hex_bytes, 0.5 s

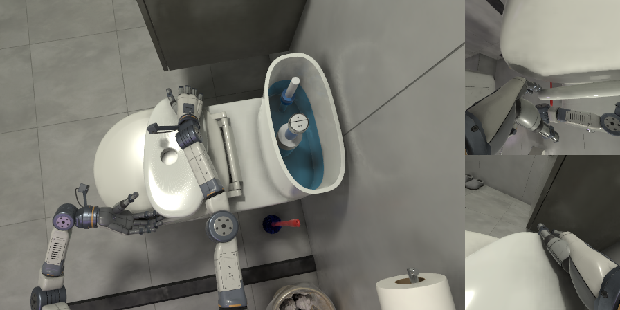R -142 1168 379, -18 97 17, 7 -16 98, 0, tips 63 97 78, 23 80 105, 4 85 112, -13 78 105, -32 68 91. L -219 1062 58, 88 -33 33, -45 -78 44, 96, tips 15 12 123, 19 -102 125, 4 -105 125, -13 -107 122, -28 -104 102. Camera 1583, 2 98 19, 100 -2 0

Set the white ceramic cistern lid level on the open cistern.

7FF7FF7F4800800800FFF80B7F080E80080080080080080080080080080080080087081B8968008008001218008008008167DA7FB7FB7EC7FF800800800800800800
